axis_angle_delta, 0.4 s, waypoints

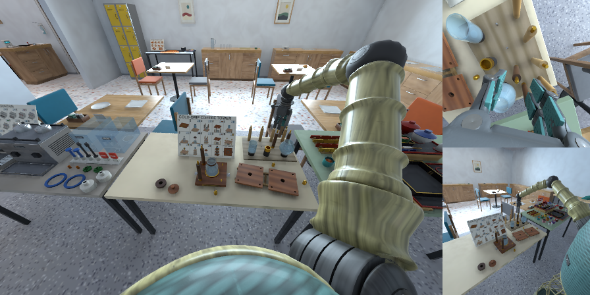R 728 -793 220, 0 -1 -100, 33 -94 1, 50. Base. Head -27 41. Camera 126 -38 772, 67 -34 -65, -45 -89 0

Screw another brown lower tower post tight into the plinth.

position: -0.1 -0.6 -5.6; rotation: 0.85 -0.52 0.07 0.4
base: 0.0 0.0 0.0
